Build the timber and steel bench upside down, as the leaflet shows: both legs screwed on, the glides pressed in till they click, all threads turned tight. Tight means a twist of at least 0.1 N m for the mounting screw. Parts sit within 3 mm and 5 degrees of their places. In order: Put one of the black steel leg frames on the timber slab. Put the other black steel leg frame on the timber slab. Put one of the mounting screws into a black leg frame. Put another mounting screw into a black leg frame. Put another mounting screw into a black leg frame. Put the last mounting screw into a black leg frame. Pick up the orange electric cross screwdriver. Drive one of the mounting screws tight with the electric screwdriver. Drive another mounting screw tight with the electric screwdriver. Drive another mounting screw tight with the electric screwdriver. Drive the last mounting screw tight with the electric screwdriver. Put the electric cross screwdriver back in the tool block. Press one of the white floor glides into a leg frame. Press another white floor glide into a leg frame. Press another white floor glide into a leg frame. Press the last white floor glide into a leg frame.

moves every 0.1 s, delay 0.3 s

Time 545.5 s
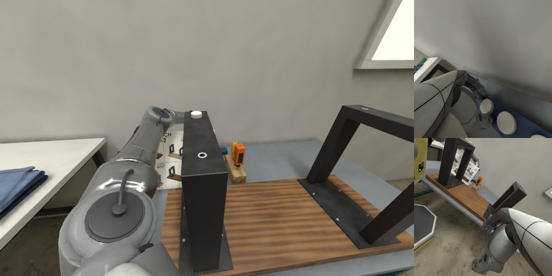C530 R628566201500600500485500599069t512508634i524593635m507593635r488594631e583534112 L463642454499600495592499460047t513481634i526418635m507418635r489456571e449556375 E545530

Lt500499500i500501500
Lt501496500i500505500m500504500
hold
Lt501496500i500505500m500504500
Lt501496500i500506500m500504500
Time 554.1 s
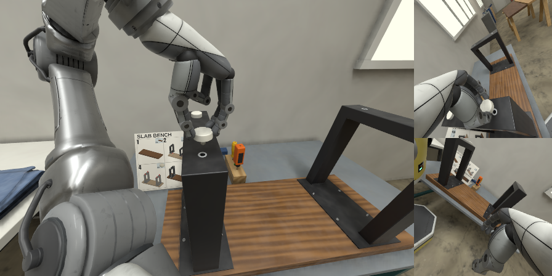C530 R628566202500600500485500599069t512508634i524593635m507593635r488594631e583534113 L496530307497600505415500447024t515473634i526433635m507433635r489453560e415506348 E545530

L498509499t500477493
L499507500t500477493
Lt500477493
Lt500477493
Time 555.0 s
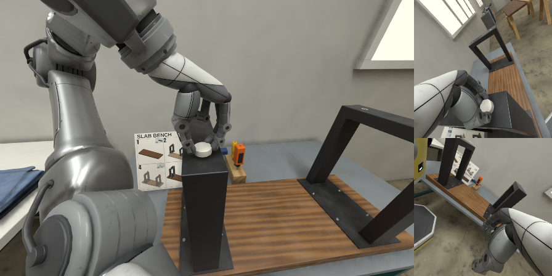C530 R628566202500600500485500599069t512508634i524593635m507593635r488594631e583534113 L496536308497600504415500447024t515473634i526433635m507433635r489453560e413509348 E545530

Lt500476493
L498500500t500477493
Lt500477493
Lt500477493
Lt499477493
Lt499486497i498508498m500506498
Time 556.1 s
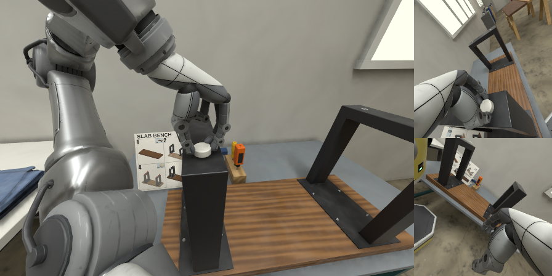C530 R628566202500600500485500599069t512508634i524593635m507593635r488594631e583534113 L496537308497600504415500447026t514475634i526432636m507432635r489453560e412509348 E545530

Lt499503500i500496500m500496500
Lt499507500i500489499m500488499r500502504
Li499489500m500488500r500501505
Lt499503500m500492500r500501506
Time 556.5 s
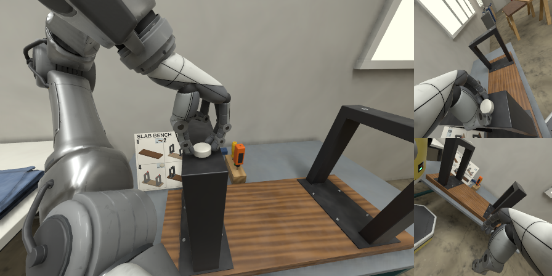C530 R628566202500600500485500599069t512508634i524593635m507593635r488594631e583534113 L496537308497600504415500447029t514476633i526430636m507431635r489453560e412509348 E545530

Lr500501506
Lt500498500r500501505
Lr500502504
hold
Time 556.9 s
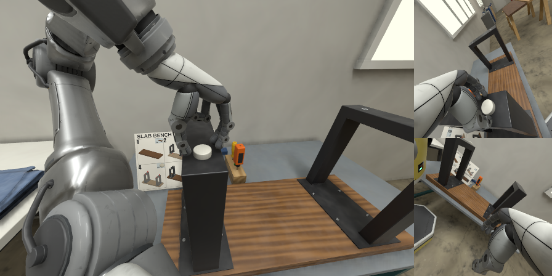C530 R628566202500600500485500599069t512508634i524593635m507593635r488594631e583534113 L496537308497600504415500447047t513482634i526419636m507419635r489455566e412509348 E545530

L499497499
L499492499
L500490501
L505493503
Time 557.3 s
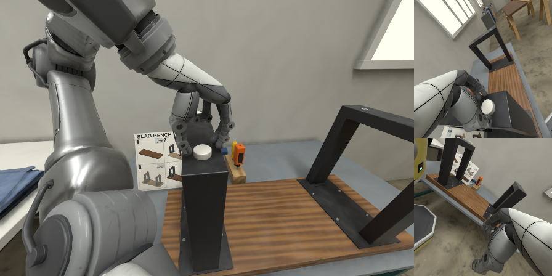C530 R628566202500600500485500599069t512508634i524593635m507593635r488594631e583534113 L496537308497600504415500447045t514480634i525419636m507419635r489457571e413509348 E545530

L509498505
L512501506e507494501
L511502505
L507501503
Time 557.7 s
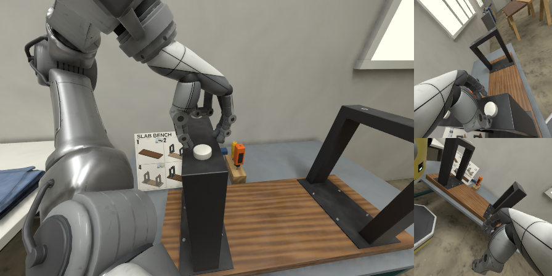C530 R628566202500600500485500599069t512508634i524593635m507593635r488594631e584534113 L498533309497600504415500447045t514480634i525419636m507419635r489457571e415507349 E545530

L503501502
hold
hold
hold
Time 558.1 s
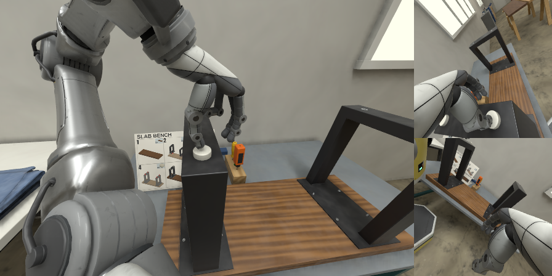C530 R628566202500600500485500599069t512508634i524593635m507593635r488594631e583534113 L502535311497600504415500447045t514480634i525419636m507419635r489457571e417506349 E545530

L498501499
L498503500
L498505500
L498506500
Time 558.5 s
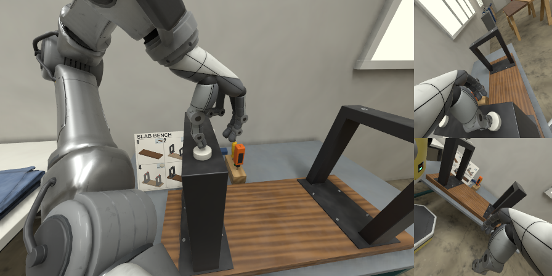C530 R628566202500600500485500599069t512508634i524593635m507593635r488594631e583534113 L502535311497600504415500447045t514480634i525419636m507419635r489457571e417506349 E545530

L499507501t500500501
L499508501
L498508500
L498509500
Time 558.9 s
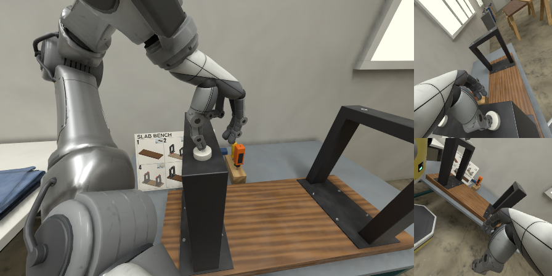C530 R628566202500600500485499599069t512508634i524593635m507593635r488594631e584534113 L502536311497600504415499447045t514480633i525419636m507419635r489457571e417507349 E545530

L498509500501500499500t500500501
hold
hold
hold
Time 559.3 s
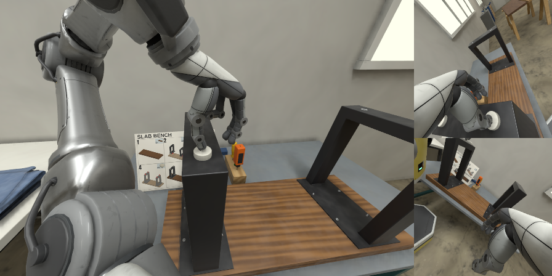C530 R628566202500600500485499599069t512508634i524593635m507593635r488594631e584534113 L502536311496600503415498447044t514479634i525419636m507419635r489457571e417507350 E545530

hold
Lt500501501
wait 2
R499498501 Lt500502501
R499494501e500495500 L498505500e496499499
R499488500e500489500 L498498500e496492499
R498481500e500482500 L498489500e496485499
R498475499e500479500 L498478500e497480499
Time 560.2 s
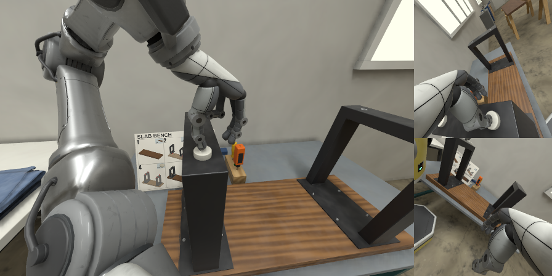C530 R628566202500600500485500599069t512508634i524593635m507593635r488594631e584533113 L502536311495600503415498447044t514479634i525419636m507419635r489457571e417506350 E545530

R498473499e501478501 L498473499t500499499e500478500
R499476500e501478501 L499476500e500479500
R499479500e501479500 L499479500e500480500
R499480500e501480500 L499480500e500480500
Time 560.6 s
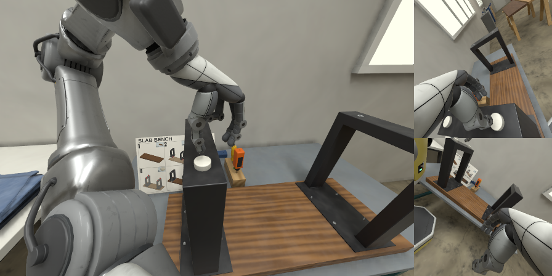C530 R628564201500600500485500599069t512508634i524593635m507593635r488594631e584534113 L502536311497600504415500447046t513481635i525419636m507419635r489457571e417507349 E545530

R499480500e500480500 L498481500e500480500
R499480500e500479500 L498481500e500480500
R499480500e500479500 L499480500e500480500
R499479500e500480500 L499479499e500480500
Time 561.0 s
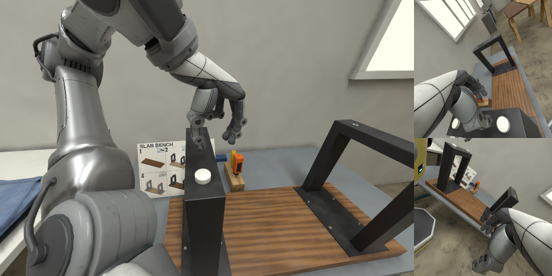C530 R628564202500600500485500599069t512508634i524593635m507593635r488594631e584533113 L502536311497600504415500447045t514480634i525419636m507419635r489457571e417507349 E545530

R499480499e500481500 L499480499e500481500
R498481499e500482500 L498481500e500482501
R498481500e500481500 L498482500e500481501
R499479500e501479500 L498480500e500479500
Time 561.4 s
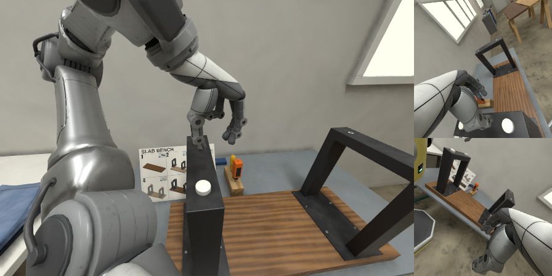C530 R628564202500600500485500599069t512508634i524593635m507593635r488594631e584533113 L502536311497600504415500447045t514480634i525419636m507419635r489457571e417507349 E545530

R499480500e500479500 L499480500e499479500
R498484500e499480499 L499485500e499481500
R498491500e499487499 L498492499e499488500
hold
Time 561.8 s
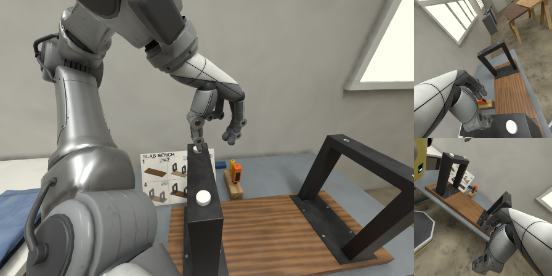C530 R628564202500600500485500599069t512508634i524593635m507593635r488594631e584533113 L502537311497600504415500447045t514480634i525419636m507419635r489457571e416507349 E545530

L499499500
hold
hold
hold
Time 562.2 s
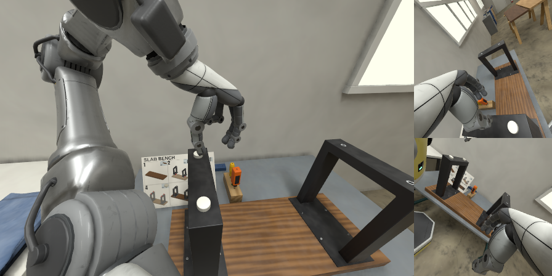C530 R628566202500600500485500599069t512508634i524593635m507593635r488594631e583534113 L502538311497600504415500447045t514480634i525419636m507419635r489457571e416507349 E545530

B502499498
B510495493
B520489486
B530482479
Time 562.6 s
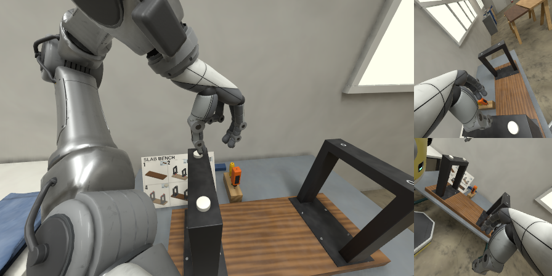C530 R628566202500600500485500599069t512508634i524593635m507593635r488594631e584534113 L502538311497600504415500447045t514480634i525419636m507419635r489457571e417507349 E545530

B539477472
B546473466
B551470462
R500499499 B555467460
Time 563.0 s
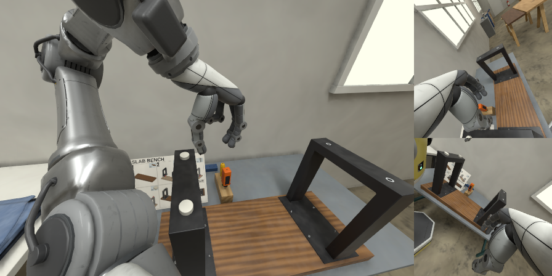C530 R628565202500600500485500599069t512508634i524593635m507593635r488594631e585534113 L503538311498600504415500447045t514480634i525419636m507419635r489457571e418507349 E545530

B557466459
B556466459
B553468461
B549471464
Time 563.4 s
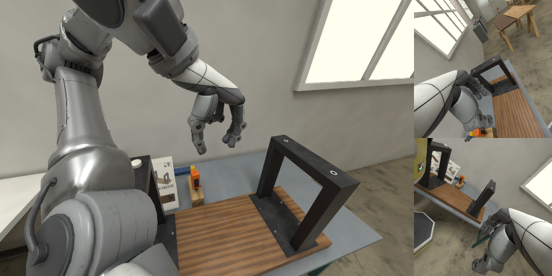C530 R628566202500600500485500599069t512508634i524593635m507593635r488594631e584534113 L502538311497600504415500447045t514480634i525419636m507419635r489457571e417507349 E545530

R496498498 B543475469
B534480475
B525486481
B515492489
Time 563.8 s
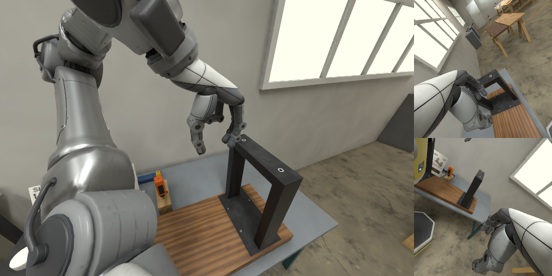C530 R628566201499600500485499599069t512508634i524593635m507593635r488594631e582534113 L502538311497600504415500447045t514480634i525419636m507419635r489457571e415507349 E545530

hold
hold
hold
hold
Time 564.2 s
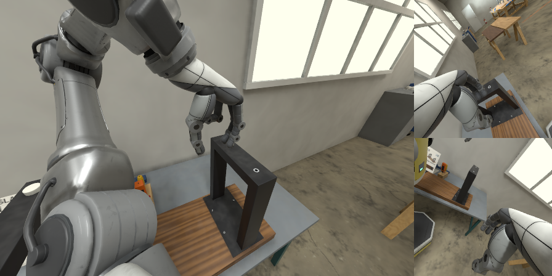C530 R627566201499600500485499599069t512508634i524593635m507593635r488594631e581534112 L501538311497600504415500447045t514480634i525419636m507419635r489457571e414507349 E545530

hold
hold
hold
hold
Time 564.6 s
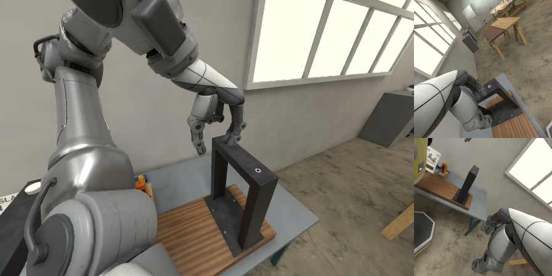C530 R628566202500600500485500599069t512508634i524593635m507593635r488594631e584534113 L502538311497600504415500447045t514480634i525419636m507419635r489457571e416507349 E545530

hold
hold
L500503509500497500500
L500507519500493500500
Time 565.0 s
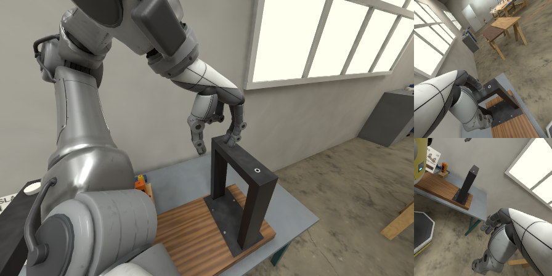C530 R628566201500600500485500599069t512508634i524593635m507593635r488594631e583534113 L502538311497600504415500447045t514480634i525419636m507419635r489457571e416507349 E545530

L499512530500489500500
L499517538500486499500
L497521544501483499500
L494525547501481500500
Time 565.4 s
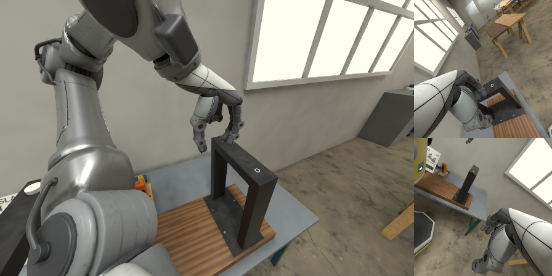C530 R628566202500600500485499599069t512508634i524593635m507593635r488594631e583534113 L503541318496600504420499439045t514480634i525419636m507419635r489457571e414510350 E545530

L491528547501480500500
L489529547501480500500
L486530545501480500500
L484531544501480500500
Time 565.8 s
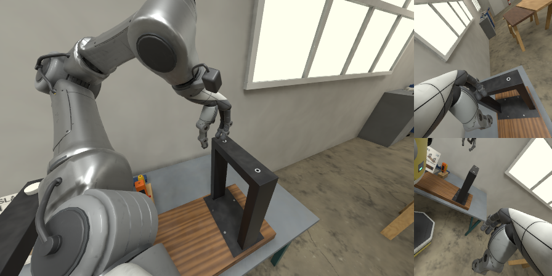C530 R628566202500600500485500599069t512508634i524593635m507593635r488594631e583534113 L501552338496600502439499420045t514480634i525419636m507419635r489457571e409517349 E545530

L482532543502480500500
L481533542502480500500
L479534540501480500500
L477534540501480500500
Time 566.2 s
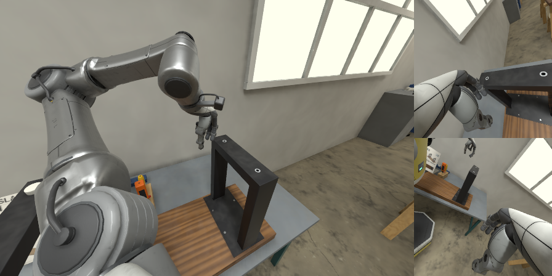C530 R628566201500600500485499599069t512508634i524593635m507593635r488594631e583534113 L495565357495600501465499406045t514480634i525419636m507419635r489457571e403523347 E545530

L476534539502481500500
L475534537502481500500
L473534536501481500500
L471534535501480500500
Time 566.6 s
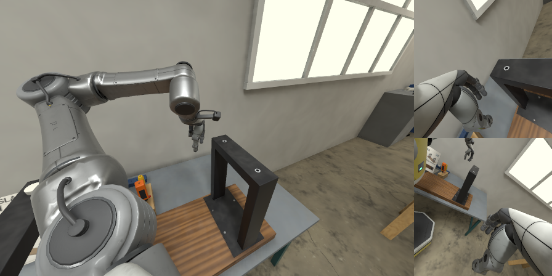C530 R628566201500600500485500599069t512508634i524593635m507593635r488594631e583534113 L486580374495600499493499400045t514480634i525419636m507419635r489457571e400526346 E545530

L470535533501480500500
L469535532501481500500
L467534531501482500500
L465534530501481500500
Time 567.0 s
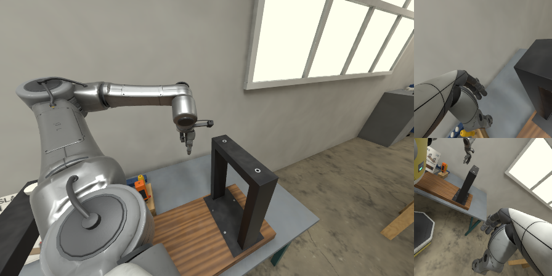C530 R628566201500600500485500599069t512508634i524593635m507593635r488594631e583534113 L475595389495600498522499402045t514480634i525419636m507419635r489457571e399528346 E545530

L464534528501481500500
L463534526501482500500
L461533525501482500500
L459532523501482500500
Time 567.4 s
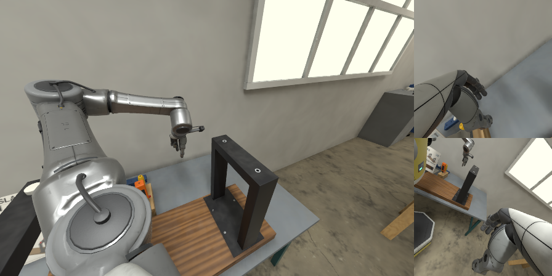C530 R628566201500600500485500599069t512508634i524593635m507593635r488594631e583534113 L461610402496600497548499412045t514480634i525419636m507419635r489457571e400529347 E545530

L458532521501483500500
L457531519501483500500
L455530517501483501500e508504508
L454529515501484501500e509504509
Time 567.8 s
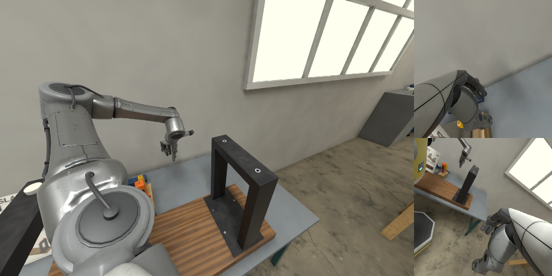C530 R628566201500600500485500599069t512508634i524593635m507593635r488594631e583534113 L444624413497600496569499427045t514480634i525419636m507419635r489457571e402532350 E545530

L453527513501485500500
L451528509501485500500
L450526507501485500500
L449524505501486500500
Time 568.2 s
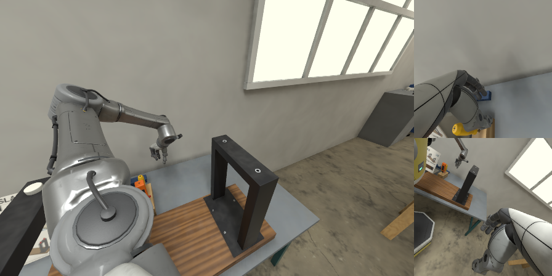C530 R628566201500600500485500599069t512508634i524593635m507593635r488594631e583534113 L424637419498600495584499446045t514480634i525419636m507419635r489457571e404534353 E545530

L448522502501487500500
L448521500501487500500
L448519497501488500500
L447517495501489501500
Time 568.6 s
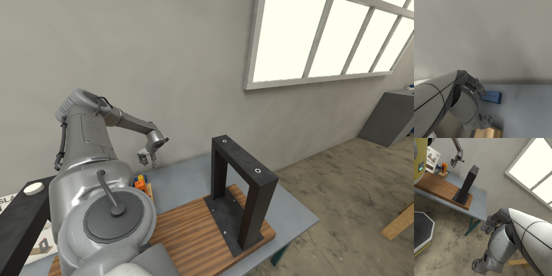C530 R628566201500600500485500599069t512508634i524593635m507593635r488594631e583534112 L403649422499600495594499465045t514480634i525419636m507419635r489457571e406538355 E545530

L446515492501490501500
L446514490501491500500
L446512487500492500500
L446511485500493500500
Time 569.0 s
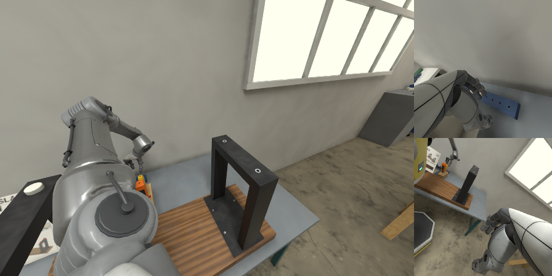C530 R628566201500600500485500599069t512508634i524593635m507593635r488594631e583534112 L380657420499600495598500481045t514480634i525419636m507419635r489457571e406545357 E545530

L446509483501493500500
L448507483501494501500
L454506483501495501500
L461505485501496500500
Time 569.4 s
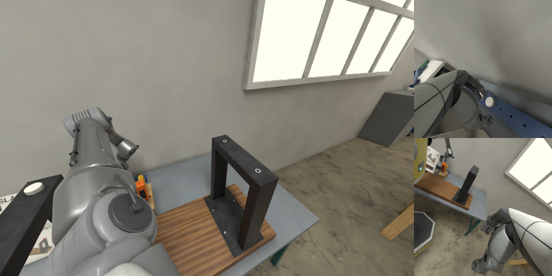C530 R628566201500600500485500599069t512508634i524593635m507593635r488594631e584534113 L357663415501600495600499493045t514480634i525419636m507419635r489457571e403552356 E545530

L471503489501497500500
L481502492500498501500
L491500496
hold
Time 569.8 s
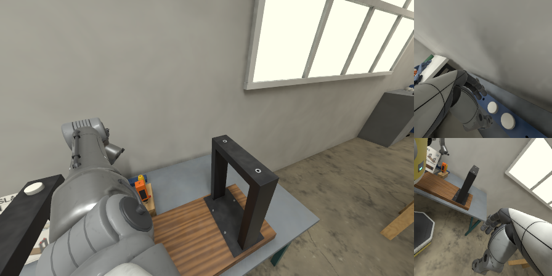C530 R628566202500600500485500599069t512508634i524593635m507593635r488594631e584534113 L340665409501600496600499499045t514480634i525419636m507419635r489457571e399558353 E545530

hold
hold
hold
hold
L501498498
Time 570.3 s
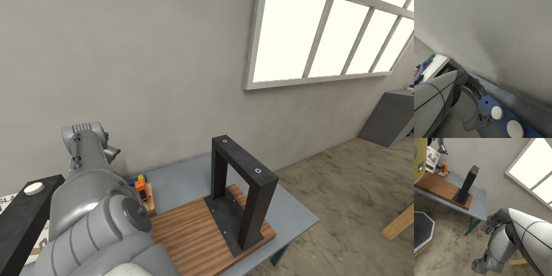C530 R628566202500600500485500599069t512508634i524593635m507593635r488594631e584534113 L338666408500600495600500500045t514480634i525419636m507419635r489457571e399560353 E545530

hold
hold
hold
L500506499
L501513499
